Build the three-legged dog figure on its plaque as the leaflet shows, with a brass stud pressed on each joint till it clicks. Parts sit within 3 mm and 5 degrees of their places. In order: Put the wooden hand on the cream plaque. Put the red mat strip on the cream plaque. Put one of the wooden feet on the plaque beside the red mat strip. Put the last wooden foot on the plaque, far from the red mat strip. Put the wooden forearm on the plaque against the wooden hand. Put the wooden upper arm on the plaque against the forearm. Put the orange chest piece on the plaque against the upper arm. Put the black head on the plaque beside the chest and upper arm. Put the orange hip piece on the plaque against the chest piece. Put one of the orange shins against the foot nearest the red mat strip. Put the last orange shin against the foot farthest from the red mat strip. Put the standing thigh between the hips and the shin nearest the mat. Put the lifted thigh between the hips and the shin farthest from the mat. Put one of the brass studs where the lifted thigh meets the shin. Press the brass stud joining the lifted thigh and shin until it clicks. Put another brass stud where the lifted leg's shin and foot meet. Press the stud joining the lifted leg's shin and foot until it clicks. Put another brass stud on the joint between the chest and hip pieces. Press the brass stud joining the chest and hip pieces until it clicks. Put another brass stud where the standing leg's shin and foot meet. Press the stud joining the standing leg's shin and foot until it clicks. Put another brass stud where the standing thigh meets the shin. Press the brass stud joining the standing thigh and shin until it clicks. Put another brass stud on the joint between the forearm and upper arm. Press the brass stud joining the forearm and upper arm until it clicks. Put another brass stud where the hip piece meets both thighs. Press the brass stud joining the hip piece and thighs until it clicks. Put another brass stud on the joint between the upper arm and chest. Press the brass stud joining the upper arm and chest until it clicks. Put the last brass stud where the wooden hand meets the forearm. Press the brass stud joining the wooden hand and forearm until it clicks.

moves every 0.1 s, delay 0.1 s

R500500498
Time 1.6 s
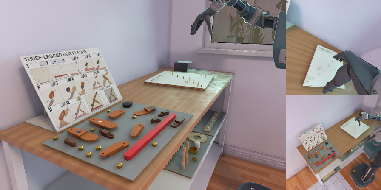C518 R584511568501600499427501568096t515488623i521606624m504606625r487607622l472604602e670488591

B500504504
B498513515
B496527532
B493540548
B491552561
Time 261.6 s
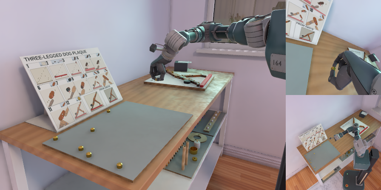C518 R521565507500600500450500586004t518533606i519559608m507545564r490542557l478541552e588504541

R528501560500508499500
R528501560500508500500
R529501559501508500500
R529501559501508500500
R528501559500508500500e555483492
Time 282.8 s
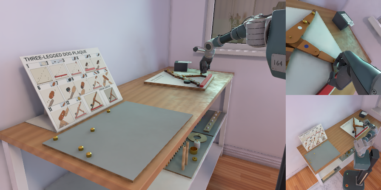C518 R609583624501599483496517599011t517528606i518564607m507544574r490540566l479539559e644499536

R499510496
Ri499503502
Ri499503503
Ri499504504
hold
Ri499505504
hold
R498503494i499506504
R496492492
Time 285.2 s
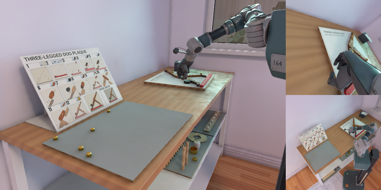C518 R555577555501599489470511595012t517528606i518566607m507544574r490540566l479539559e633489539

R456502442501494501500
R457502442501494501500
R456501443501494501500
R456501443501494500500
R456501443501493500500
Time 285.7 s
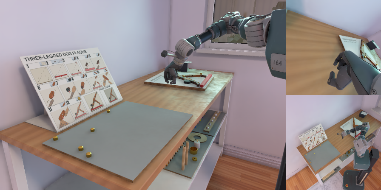C518 R533577527500600491460508591012t517528606i518566607m507544574r490540566l479539559e605499543

R457501442501493500500
R457501442501494501500
R457501442501494501500
R456501443501494500500
R456501443501494500500
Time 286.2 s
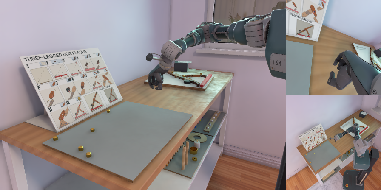C518 R512577498501600494450506586012t517528606i518566607m507544574r490540566l479539559e573511535

R457502443501494501500e456512473
R458501443501494501500
R457500444502494501500
R457501443502493500500
R457502443501493500500e467505461
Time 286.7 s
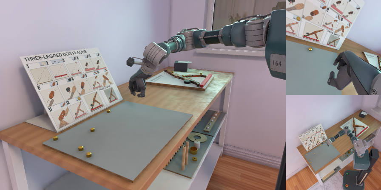C518 R490577470501600496441503580012t517528606i518566607m507544574r490540566l479539559e547519513

R457502443501494501500
R457501444501494501500
R458502444501494501500
R457504444501494501500
R459509447501494501500e485501454
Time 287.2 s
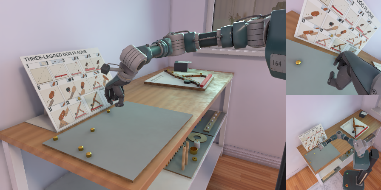C518 R469577442501600498432502574012t517528606i518566607m507544574r490540566l479539559e531521484

R464516454501494501500e490502459
R473522467501495501500
R484525482
R493521493500499501500
hold
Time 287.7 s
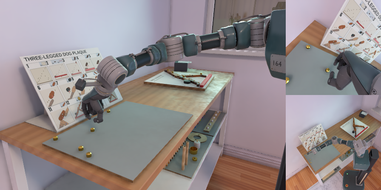C518 R455586425501600500427500568012t517528606i518566607m507544574r490540566l479539559e528524465

R498505499
hold
hold
R498509499
R498516499
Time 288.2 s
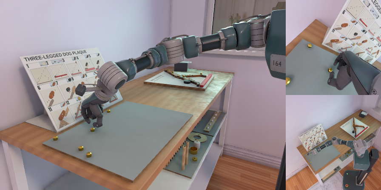C518 R455587425500600500427500568012t517528606i518566607m507544574r490540566l479539559e528525465

R499519499
R499516498
R498510498
hold
hold
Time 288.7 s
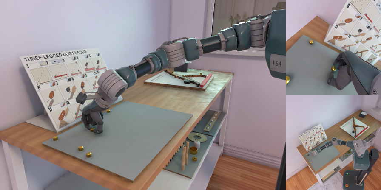C518 R455593425500600500427500568012t517528606i518566607m507544574r490540566l479539559e529528464

hold
Rt500505500i500496501
hold
Ri500495500
Ri500495500
Rt500501500i500495500
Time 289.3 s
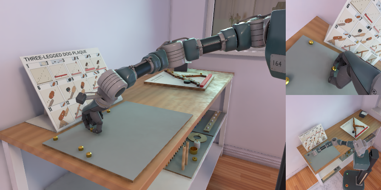C518 R455593425500600500427500568005t517533606i518561608m507544574r490540566l479539559e529528464

Rt500502500i500500501
Rt500499499i500499499
Rt501501498i501497498m500500497r500500497l500500498
hold
Rt501503499i501496499m500500497r500500497l501500497
R499500498m500500497r500500497
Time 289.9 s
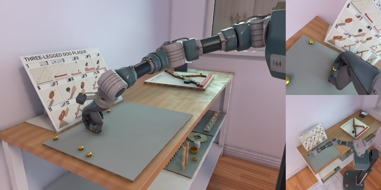C518 R455593425500600500427500568004t518533605i519559607m507544571r490540563l479539557e529528464

R499497498m500500497l500500498
R498490499m500500497r500500497l500500498
R498482500t499501500m500500497r500501498
R499471500m500500499l500501499e498483521
R500462500500501500500r499501500e497477521
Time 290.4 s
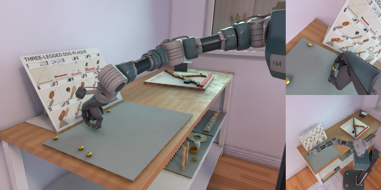C518 R455586425500600500427500568004t518533606i519559608m507544566r491541559l479540554e528525466

R502453503500503499500m500500501
R504447506500503499500
R507444513500503500500
R512445521501503500500
R519452531500504499500t500502499i500497499e510475550
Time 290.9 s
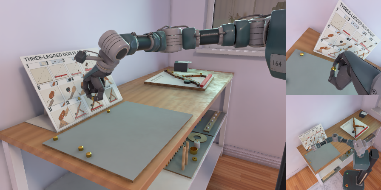C518 R459559431499600500430499572004t517533606i519559608m507544567r490541560l478540554e527512474

R526462540500504499500e516481559
R532475551500504499500t500503499i500496499m500500499e523489567
R536487558501504499500t501504498r500501499l500500499e533497574
R539496563501504499500m500501498r500501498l500501498e541499576
R542501565500504499500i501496498
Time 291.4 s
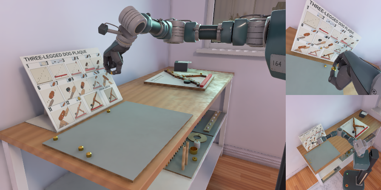C518 R476546457499600500435499576004t518533606i518559608m507544566r490542559l478541553e537507502

R544503568500504499500
R545503570501504499500
R545502572501505499500
R546503573500505499500
R547502574500505499500
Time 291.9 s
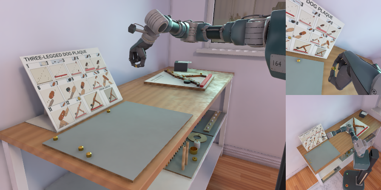C518 R499546493499600500441500581004t518533606i519559608m507545565r490542558l478541552e566507531

R549502575501505499500
R549501575501505499500e602492530
R549501575500505499500e603493518
R548501575500505499500e599494507
R548501576501505500500e593494497
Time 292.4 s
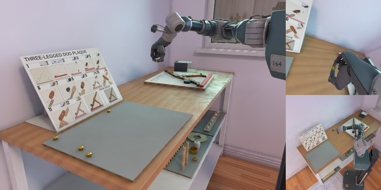C518 R524547532500600500448500586004t518533606i519559608m507545565r490542558l478541552e610504544

R548501575501505500500e584497490
R548501574500505500500e575500485
R547501573500505500500e562502483
R546501572501504500500e548505484
R545500570501504500500e536506486
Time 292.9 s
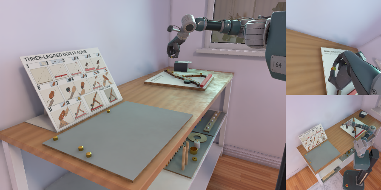C518 R549547571500600500455500589004t518533606i519559608m507545565r490542558l478541552e641503538

R544501568500505500500
R543502566500505500500
R541501564501504500500
R540504561501504500500
R537509557501504500500
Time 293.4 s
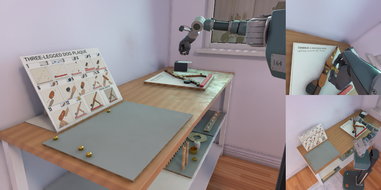C518 R571547605500600500462500593004t518533606i519559608m507545565r490542558l478541552e649503534

R532519551500504500500
R527532543500504500500e482522508
R520543533501503500500t500503499i501495497m500500499e480529508
R514550522501503499500
R507551512501503499500
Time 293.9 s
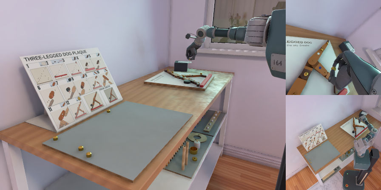C518 R586564627500600500468500595004t518533606i519559608m507545565r490542558l478541552e645511536

R502548504501503500500
R499538500
R498528498500501500500
R498518496
Rt499501500i500497499m500500501r500500501l501500501
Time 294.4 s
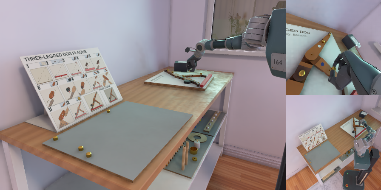C518 R587582629500600500470500596004t518533606i519559608m507545564r490542558l478541552e642518537

R499502496m500499502l501499501
Ri500497498m500499503r500500502l501499502
Rt500502499
R498502496
R499506497
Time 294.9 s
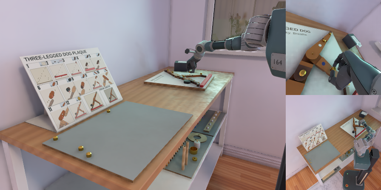C518 R587582629500600500470500596004t517533607i518559608m507544567r490542560l479540554e642519537

R499509497
R499509497
R499507496
hold
hold
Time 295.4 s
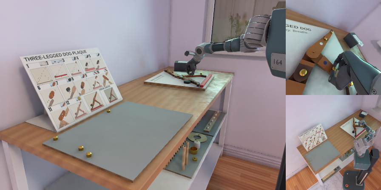C518 R586586630500600500470500596004t517533607i518559607m507544567r490542560l479540554e641520537

hold
Rt500501500i500498500
Rt499500500i500499500
Rt500499500i500501500
Rt500498500i500502499
Rt501497501i500503500
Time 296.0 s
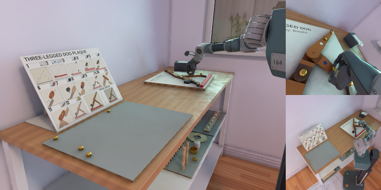C518 R587586630500600500470500596005t517532607i518560608m507544567r490542560l479540554e641520537

Rt500496501i499503500
Rt500497500i499504500m500500502r500499502l500500501
Rr500500502l500500502
Rt500499499i500502500m500500503r500500502
Ri500501500m500500503r500500502l500499502
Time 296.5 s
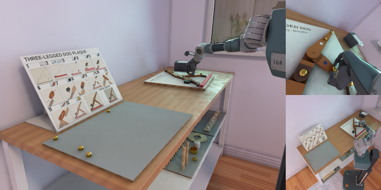C518 R587586630500600500470500596012t517528607i518565608m507544570r490541562l479540556e641520537

R499499496m499500504r500499503l500499503
R499497496r500499503
R499493496t500501500
R500490495m500500501r500500501
R502489490496500498500r500500501
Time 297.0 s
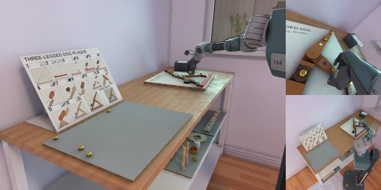C518 R587584630500600500471500596012t518528606i518566608m506543574r490540565l478539559e641519537

R505489482491500497500
R505491477488500496500
R506496477489500496500
R503501482492500497500
R501504490496500498500
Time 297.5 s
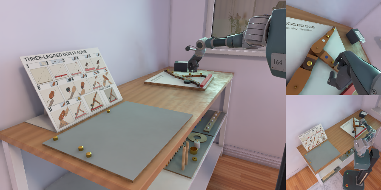C518 R590580621505599484471517594012t518528606i518566608m506543574r490540566l478539559e643515536

R500506496
R499507497
R499507497
R499508497
R499510497
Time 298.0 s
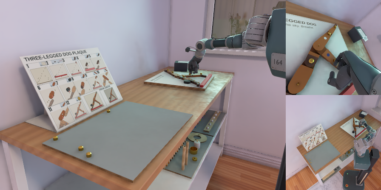C518 R590583621505599484471517594011t518528606i518565607m506543574r490540566l478539559e642516537

R499511496i500501501
hold
R500510496i499503503
hold
hold
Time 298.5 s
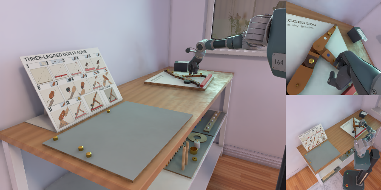C518 R590583621505599486471515595010t518529606i518563606m506543574r490540566l478539559e642517537

R499498494i499504503
R496488489497498499500i499505504
R485484474498496500500
R476484456500495500500i500499499
R469490443501493501500
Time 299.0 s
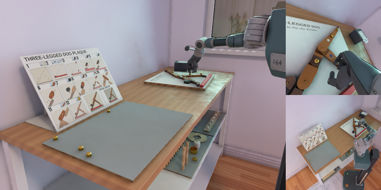C518 R584578612506599484467517593013t518529606i517568610m506544574r490540566l478539559e647514535

R465496439500493501500
R463500439500492501500i500499499e505506497
R462501439500492501500e501507499
R462501439500492501500e497507501
R462500438500492501500e494503503
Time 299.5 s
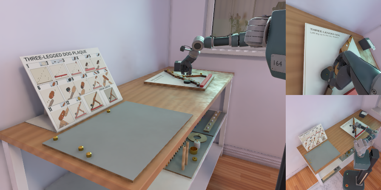C518 R567577582505599487455514588012t518528606i517566608m506543574r490540566l478539559e651514533

R462501438500492502500e491505504
R463501438500492502500e486504506
R463501439500492501500e484506507
R463501439500492501500e477504509
R462501439500492501500e474503510
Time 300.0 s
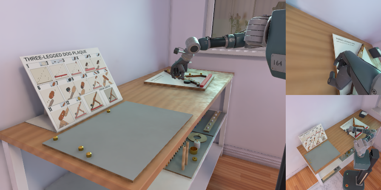C518 R548577552504599489443512581012t518528606i517566608m506543574r490540566l478539559e642515537

R463501438501492501500e469503510
R463501438501492501500e465501510
R463501438501492501500e459498509
R462501439500492501500e454495507
R462501439500492501500e451494504
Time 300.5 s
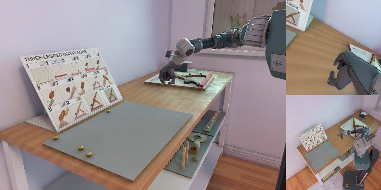C518 R530577522503600491432509573012t518528606i517566608m506543574r490540566l478539559e616514543

R463501438501492501500e447493500
R463501437501492501500
R463501437501492501500
R463501438500492501500
R463500438500492501500
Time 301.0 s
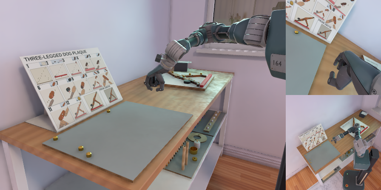C518 R512577491503600493422507563012t518528606i517566608m506543574r490540566l478539559e579506538

R463500438501492501500
R463501438501492501500
R463501439501492501500e456491466
R464501439501492501500e461490465
R464500439501492501500
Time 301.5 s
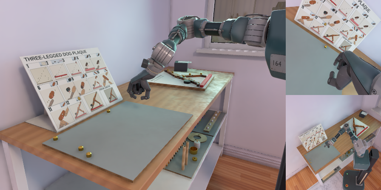C518 R493577461502600495414504551012t518528606i517566608m506543574r490540566l478539559e548500516

R464501439500492501500
R464501440501492501500
R464501440501492501500e477501460
R464501439501492501500e480501458
R463501439501492501500e483502456
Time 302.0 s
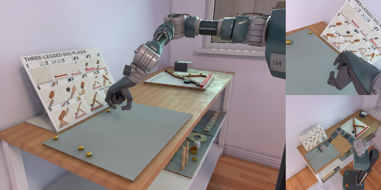C518 R475577431502600497408503539012t518528606i517566608m506543574r490540566l478539559e531500489

R463501440501493501500e486503454
R463503440501493501500
R464506441501492502500
R468514447501492502500
R472520457501494501500
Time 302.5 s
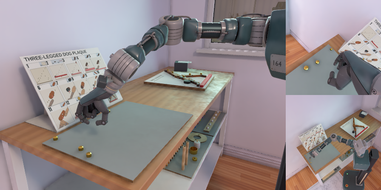C518 R458579401501600499403501526012t518528606i517566608m506543574r490540566l478539559e525507457

R481524473501496501500
R489523487
R494516497500499501500
hold
hold
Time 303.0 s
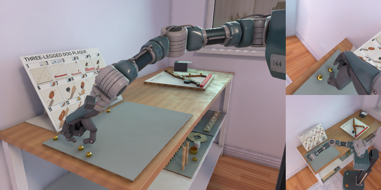C518 R453587394500600500402500522012t518528606i517566608m506543574r490540566l478539559e527514447

hold
R498509499e498497512
R498516500e499500512
R498519499
R497516499
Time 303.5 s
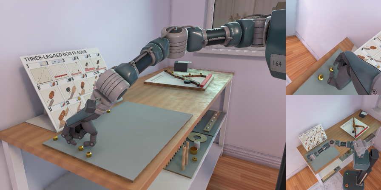C518 R453591395500600500402500522012t518528606i517566608m506543574r490540566l478539559e527516446

R498510498
hold
R498502498
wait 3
Rt500504500i501495500
hold
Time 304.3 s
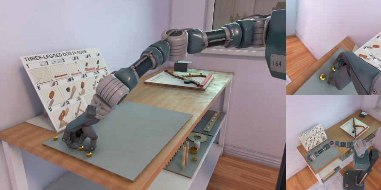C518 R453593394500600500402500522012t518529606i517566608m506543574r490540566l478539559e527517445

Rt500504500i501495500
Ri500495500
Ri500495500
Rt500498499i500499499
Rt500501498i500498498m500500499r500500498l501500499
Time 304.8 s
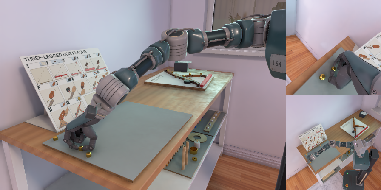C518 R453593394500600500402500522005t517532606i518559608m506543574r490540566l478539559e527517445

Ri501498498m500500497r500500497l501500497
Rt501504499i501497499r500500497
Ri500496499m500500497r500500497l500500497
R498500498i500496499m500500497r500500497
R498497499t500503499m500500497r500500497l500501498
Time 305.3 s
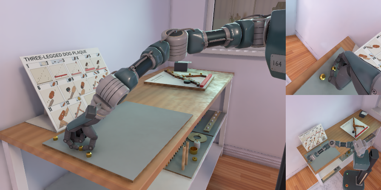C518 R453593394500600500402500522004t518533606i518559608m506544570r490540562l479539555e527517445

R498489499i501496498m500500497r500500497l501501498
R499480500500499500500m500500497r500501498l500501498
R505472508500498500500
R514469522500496500500m500501498r500501499l500501499e495466556
R523473536500495500500
